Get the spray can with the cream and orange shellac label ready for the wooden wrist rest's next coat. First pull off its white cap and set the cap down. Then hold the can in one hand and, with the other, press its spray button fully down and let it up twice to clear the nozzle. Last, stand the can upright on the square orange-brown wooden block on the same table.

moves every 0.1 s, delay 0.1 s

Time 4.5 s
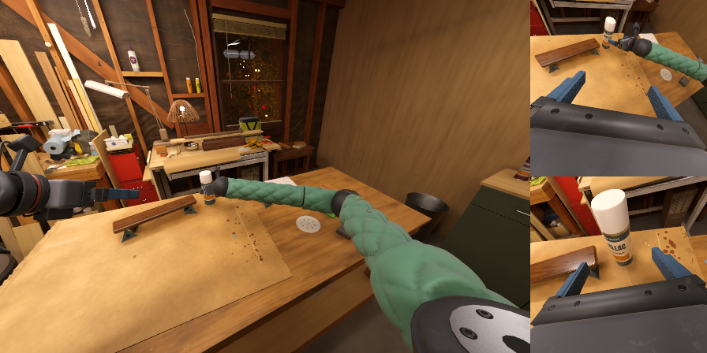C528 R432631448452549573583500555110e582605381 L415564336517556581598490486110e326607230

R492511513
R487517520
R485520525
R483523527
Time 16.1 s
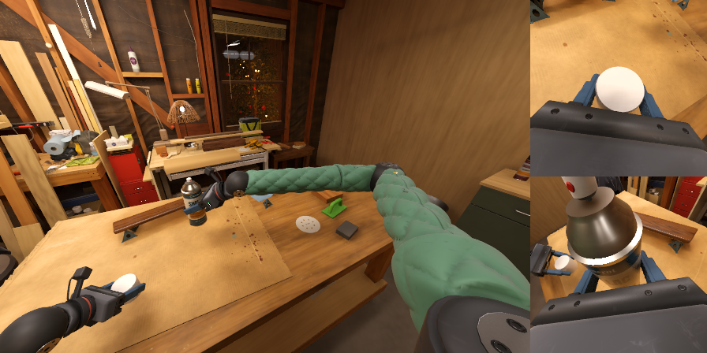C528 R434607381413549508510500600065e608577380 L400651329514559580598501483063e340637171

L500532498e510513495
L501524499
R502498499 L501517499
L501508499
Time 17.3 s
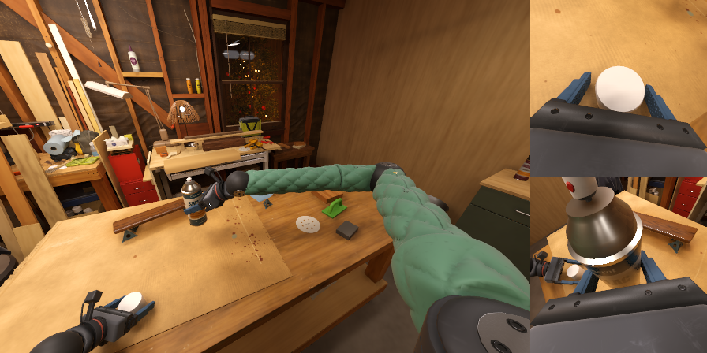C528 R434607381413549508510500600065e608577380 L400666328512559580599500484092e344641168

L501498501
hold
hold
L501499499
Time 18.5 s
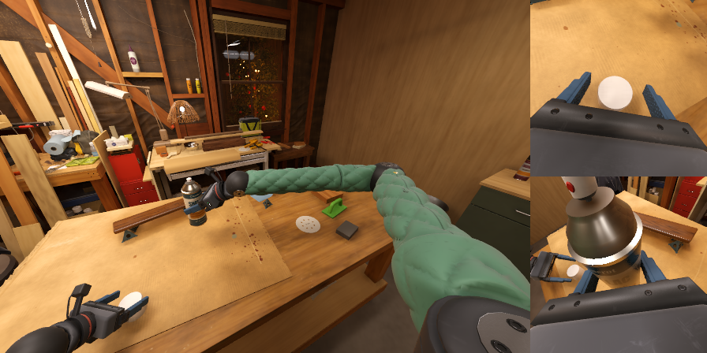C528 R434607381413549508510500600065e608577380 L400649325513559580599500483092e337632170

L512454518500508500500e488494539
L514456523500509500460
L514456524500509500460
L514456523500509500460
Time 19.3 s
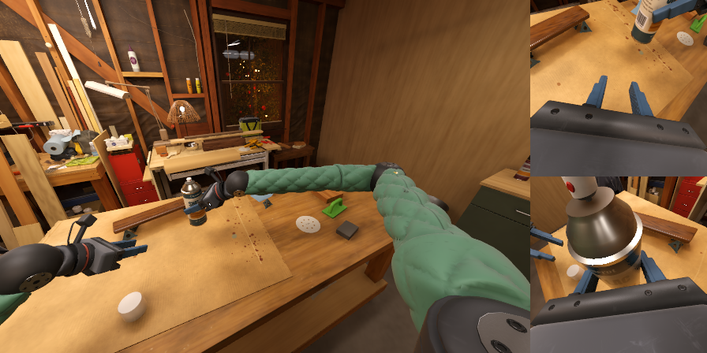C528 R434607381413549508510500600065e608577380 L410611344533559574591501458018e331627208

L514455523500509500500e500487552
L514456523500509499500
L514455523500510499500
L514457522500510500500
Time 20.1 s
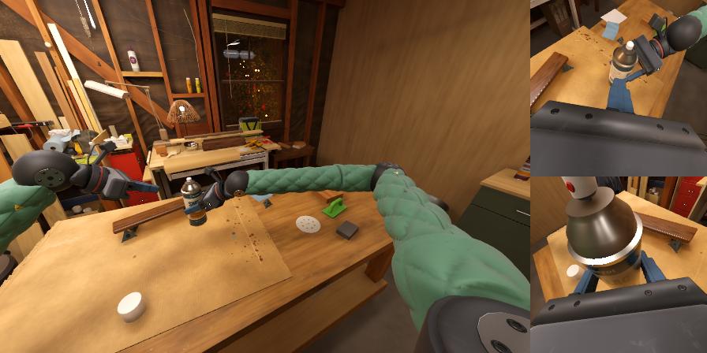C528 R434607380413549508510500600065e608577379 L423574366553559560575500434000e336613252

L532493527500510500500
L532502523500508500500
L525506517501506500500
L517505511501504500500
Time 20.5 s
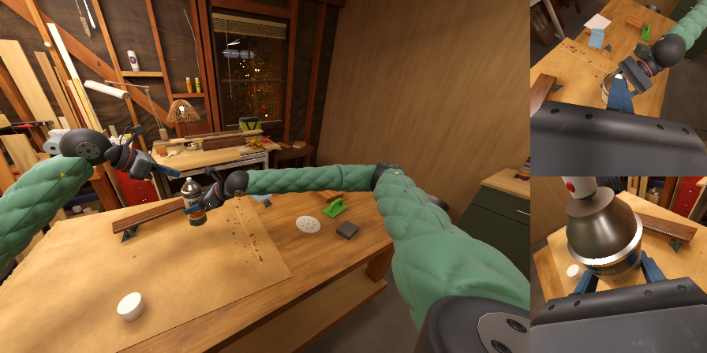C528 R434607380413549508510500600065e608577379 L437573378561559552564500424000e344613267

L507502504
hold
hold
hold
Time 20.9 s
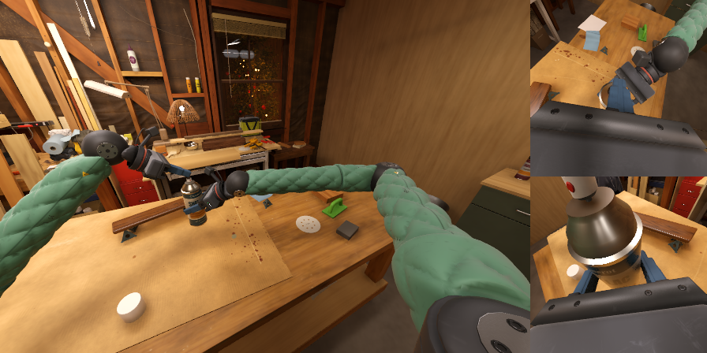C528 R434607380413549508510500600065e608577379 L440574380563559551563500422000e345613269

hold
hold
hold
L498498497
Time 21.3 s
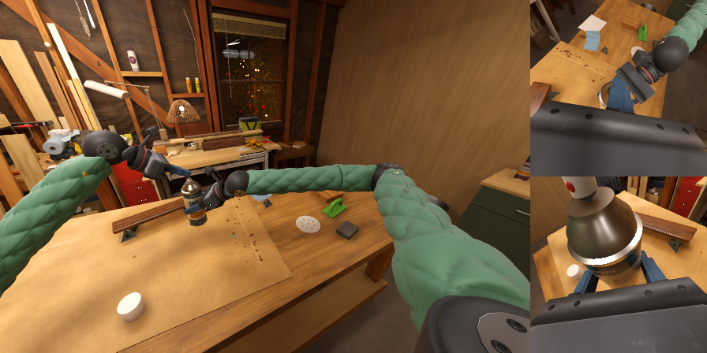C528 R435607380413549508510500600065e608577379 L440574380563559551563500422000e345613269

hold
hold
hold
hold
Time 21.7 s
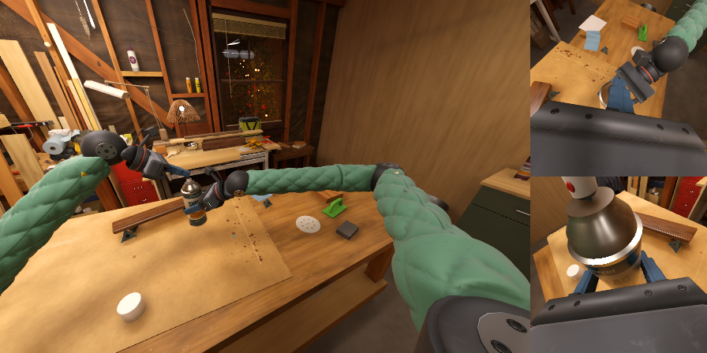C528 R434607380413549508509500600065e608577379 L440574380563559551563500422000e345613269

L501505499
L501511499
L500512499
L500512499
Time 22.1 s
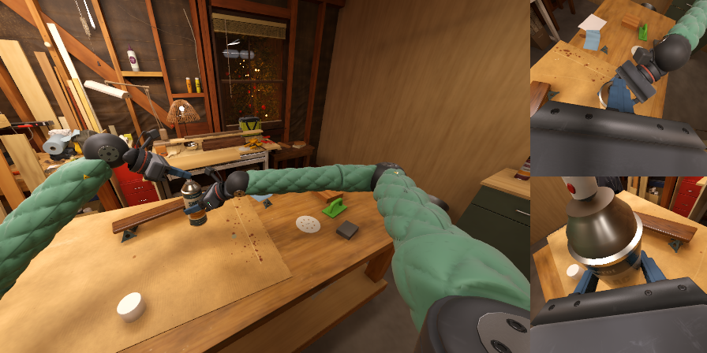C528 R434608380413549508510500600065e608577379 L440576380563559551563501422000e345615267

L500509498
L500507498499501500500
hold
hold
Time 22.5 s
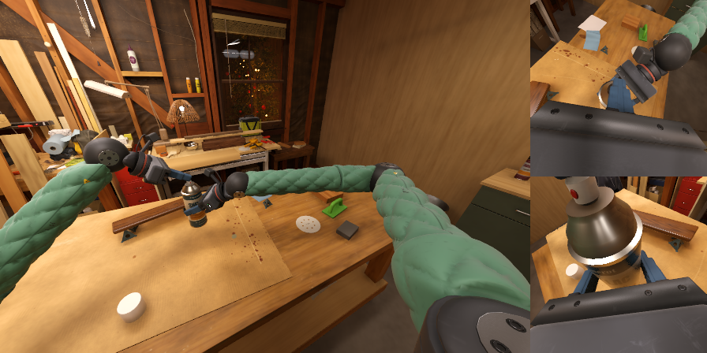C528 R434608380414550508510500600065e608577379 L440578380564558551562500422000e345616267

L501501499
L501496499
L501493499
L501492499
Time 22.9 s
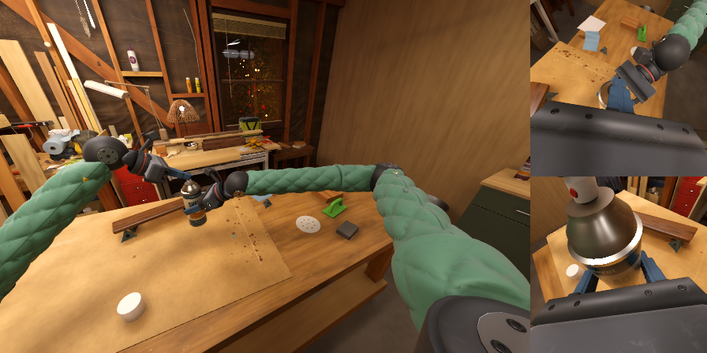C528 R434607380413549508509500600065e608577379 L440576380564558551562500422000e345615268

L500494499
L499497498
L499504498
L500509498
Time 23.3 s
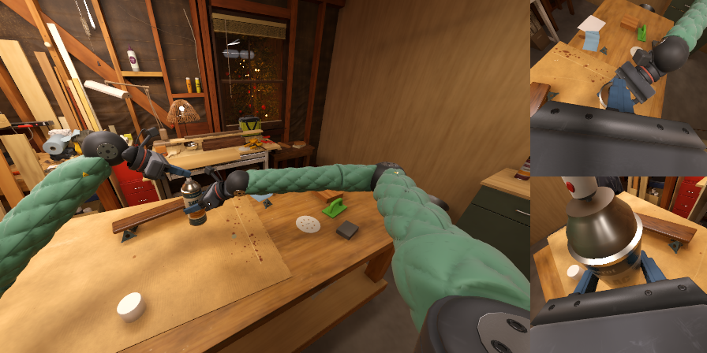C528 R434607380413549508509500600065e608577379 L440575380563559550562500422000e345614268

L500511498
L500512498
L500510499
hold
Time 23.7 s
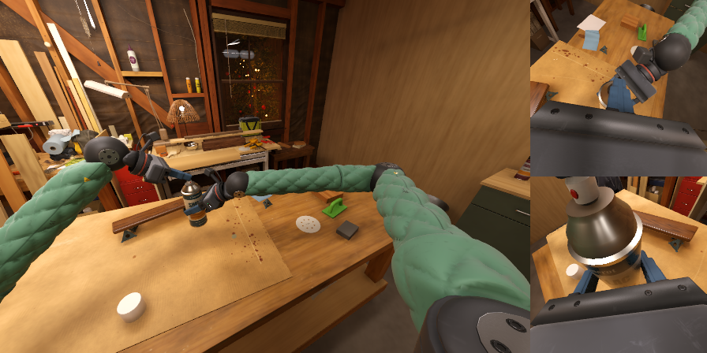C528 R434609380414550508510500600065e608577379 L440578380564558551562500422000e345616267

hold
hold
L501496498
L499485500499500502540
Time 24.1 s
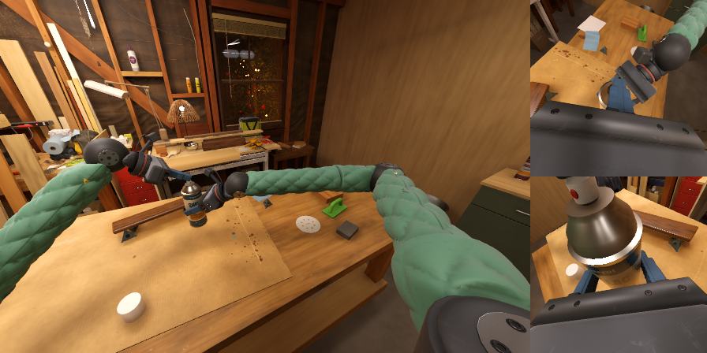C528 R434608380414549508510500600065e608577379 L440577380564558551562500422000e345615267

L488480507499500501540
R503500499 L475480514499500500540
R510502505499503500500 L463485519500500500540
R520503513499506500500 L457492522500500501540
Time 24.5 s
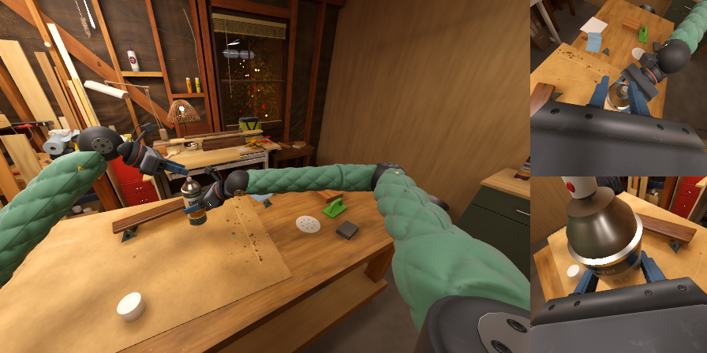C528 R435607381413549509510500599065e610577378 L432570385564559550562500422052e344609269

R530503520500509500500 L460495521500499500540e502497505
R538503525501512500500 L465495519500499500528
R543504528500513500500 L473497515
R544504530500514500500 L481496510
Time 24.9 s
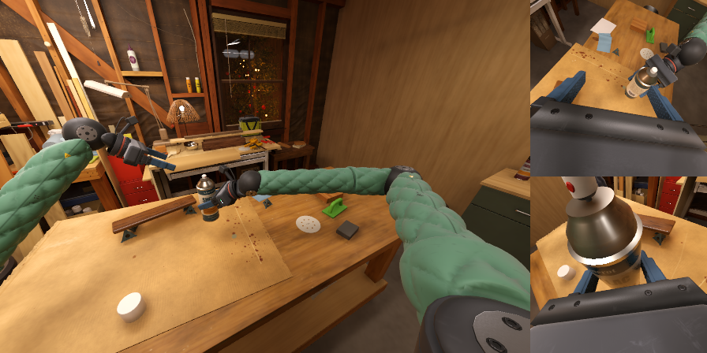C528 R450609391415549522525500597065e625579371 L416568395563559550563499422110e343607270

R545504531500514500500 L490498504
R545504531500514500500 L496498500
R544504530500514499500
R544504530500514499500
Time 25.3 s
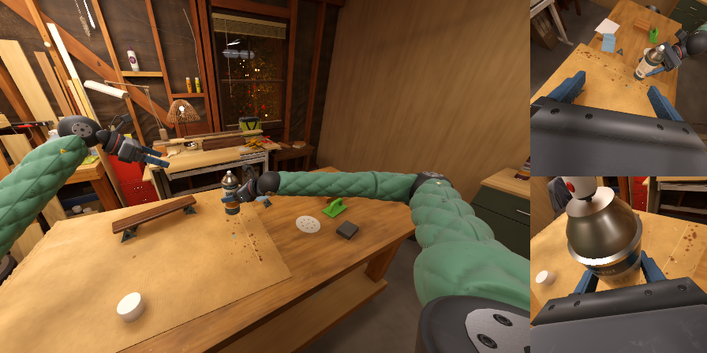C528 R469611405422549539545501589065e638579361 L412568397563559550563500422110e343606270

R546504531501514500500
R546503531501514500500 L499499498
R545504530500514500500
R546504530500515500500
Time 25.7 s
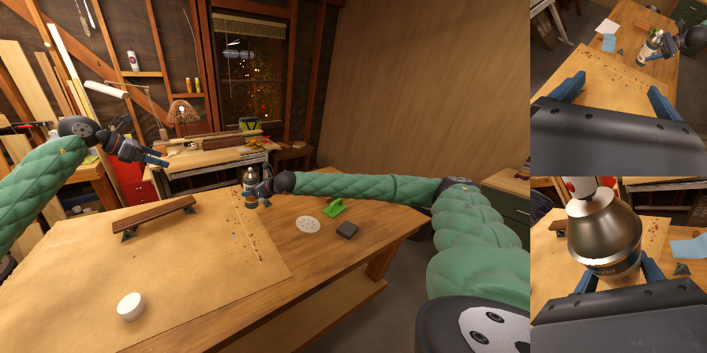C528 R489614420432549555563500578065e649578352 L411568397563559550563500422110e342606270

R546504529500514500500
R546503530500514500500
R546503530500514500500
R546503529501514500500
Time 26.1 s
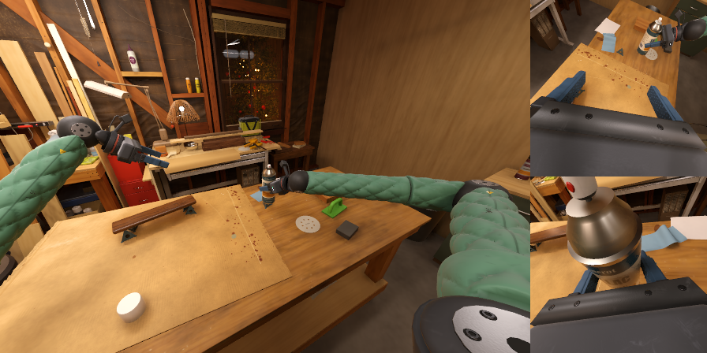C528 R510617434445549567578501563065e656576345 L411568397563559550563500422110e342606270

R546504529501514499500
R545504529500514499500
R545503529500514500500
R547503529500515500500
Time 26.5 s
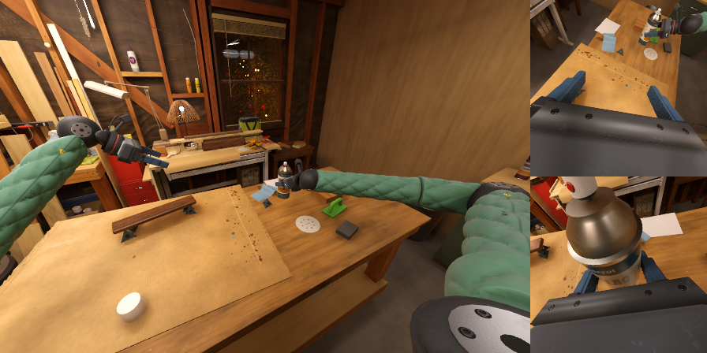C528 R530619448461549578589501545065e661575340 L411568397563559550563500422110e342606270

R546503527500514500500e500498500
R547503528500514500500
R547502529501514500500
R547504528500515500500
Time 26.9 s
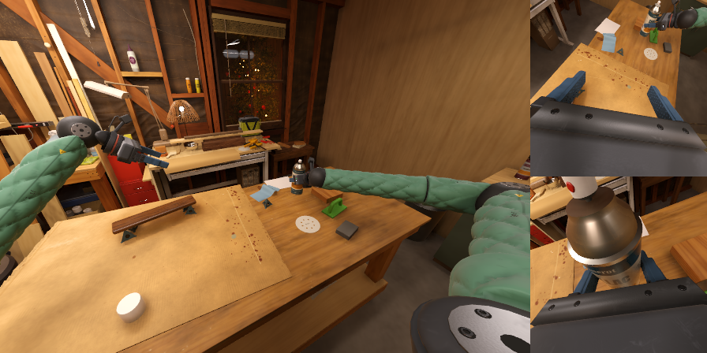C528 R551622461478550584597501525065e663573338 L411568397563559550563500422110e342607270

R546503527500514500500
R547502528500514499500
R547502527500514499500
R547503527501515500500
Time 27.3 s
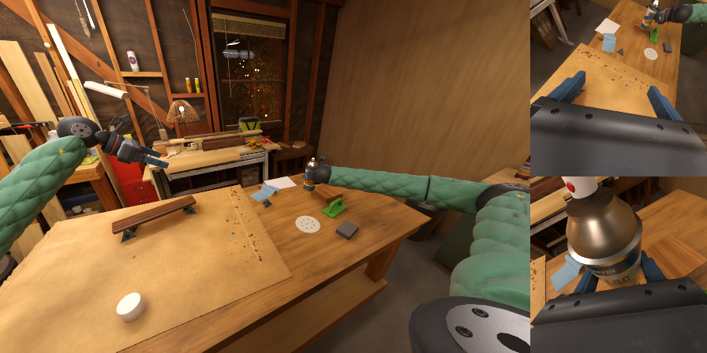C528 R572625475497550587600501503065e662574338 L411568397563559550563500422110e342607270

R546503527501515500500
R545503526500514499500e487506515
R542502525500513500500
R537501521500511500500
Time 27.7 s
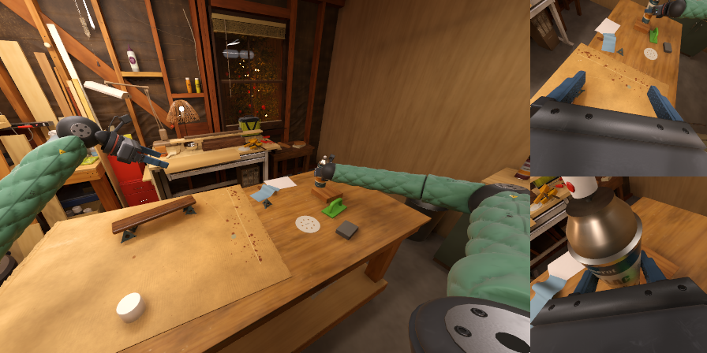C528 R593627487516550585598500482065e660575341 L411568397563559550563500422110e342607270

R529501515500509500500
R521499511501507499500
R509498505
R502497500500501500500
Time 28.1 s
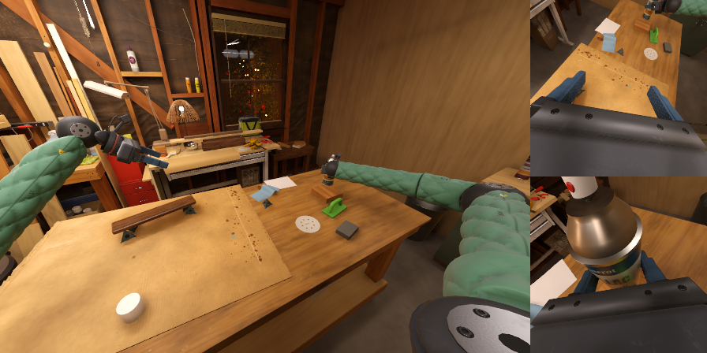C528 R604629494526550583595500470065e658576343 L411568396563559550563500422110e342607270

hold
hold
hold
hold
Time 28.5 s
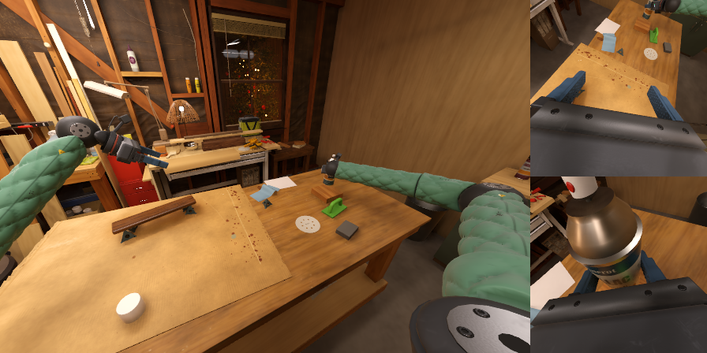C528 R605629494526550583595500469065e658577343 L411568396563559550563500422110e342607270

R499496499
hold
hold
hold
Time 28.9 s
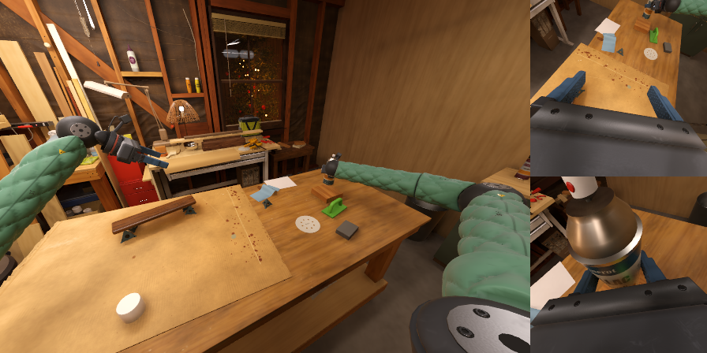C528 R604629495526550583595501469065e658577343 L411568397563559550563500422110e342607270

R500506498
R500517498
R500523498501500499500
R500523498
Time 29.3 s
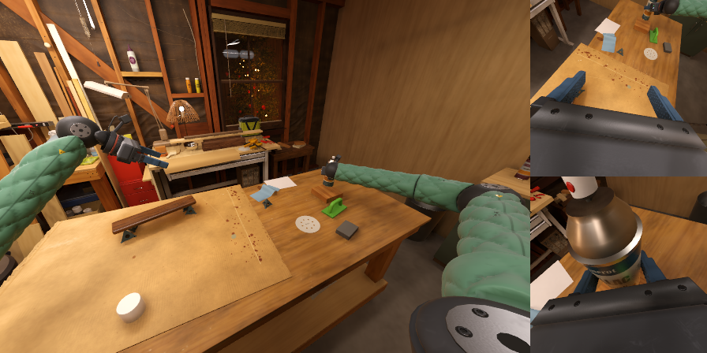C528 R605634495526550583595500469065e657579344 L411568397563559550563500422110e342607270

R499518498
R499511498
R500504498
R500500498500500500539
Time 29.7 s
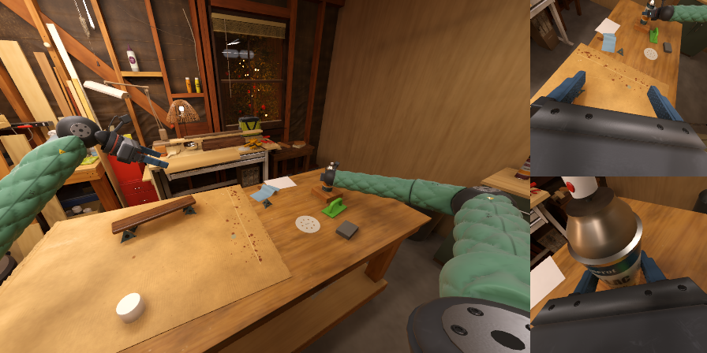C528 R605642495527549583595500469065e656581344 L411568396563559550563500422110e342607269

hold
hold
hold
hold
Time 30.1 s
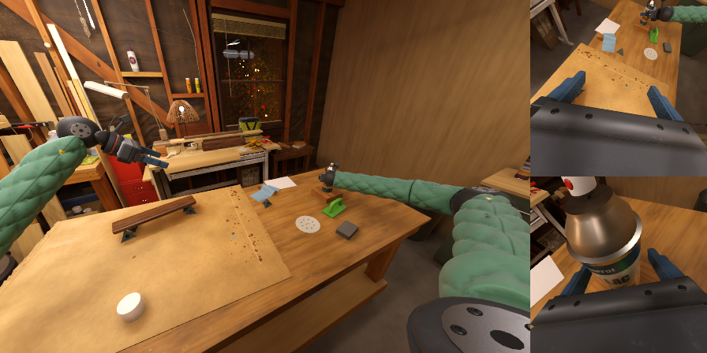C528 R605643495527549583595500469104e656581345 L411568397563559550563500422110e342607270

hold
hold
hold
R497492491
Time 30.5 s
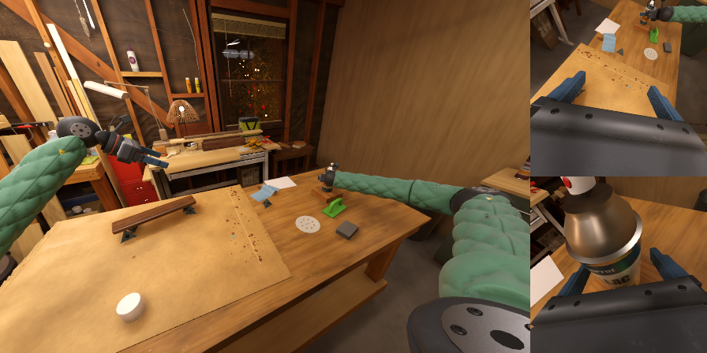C528 R605643495527549583595500469104e656581345 L411568397563559550563500422110e342607270

R494486483
R493481475 L500498498
R490478470
R489475466
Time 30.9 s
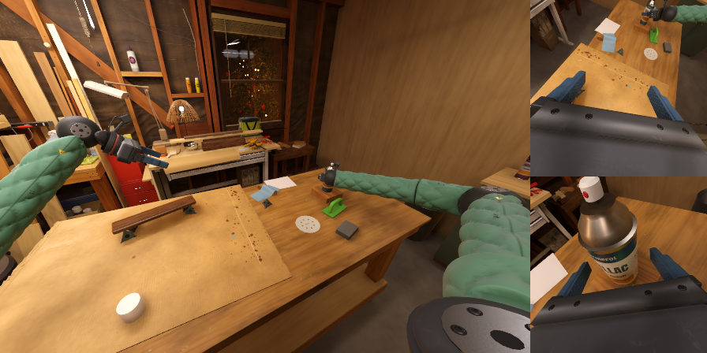C528 R602637487527549583595500469104e661577340 L411568397563559550563500422110e342607270

R488474465
R490477468
R491480471
R492484478
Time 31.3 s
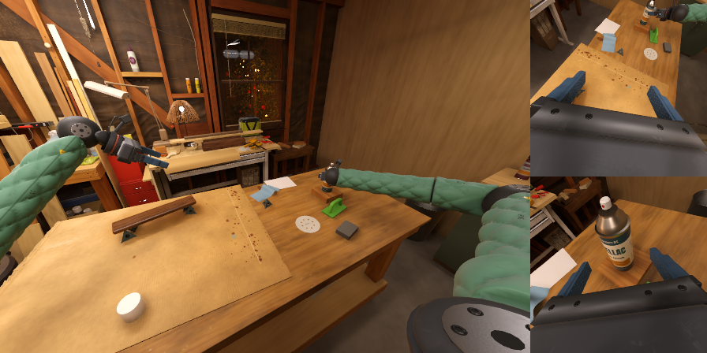C528 R598627473527549583595500469104e666572333 L411568397563559550563500422110e342607270

R495488485
R497493492
hold
hold
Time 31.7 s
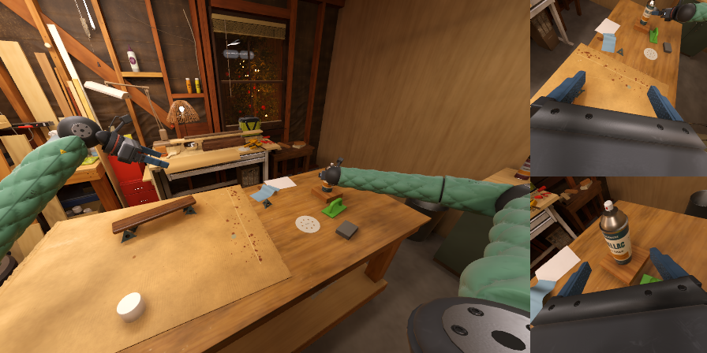C528 R596624468527549583595500469104e668571332 L411568397563559550563500422110e342607270

hold
hold
hold
hold
